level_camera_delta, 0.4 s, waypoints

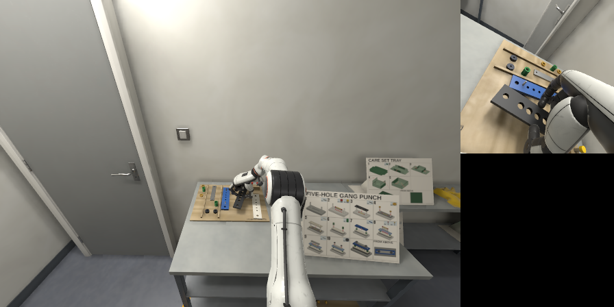R 69 701 746, 0 100 0, -95 0 31, 24, tips 23 35 156, 24 97 156, 9 63 89, -14 60 80, -31 59 73. Base. Camera 756, 0 46 89, 100 0 0

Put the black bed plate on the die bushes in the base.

R509483503500505500485t502521492i503480492m500500500r500500500l501500500 B500500500
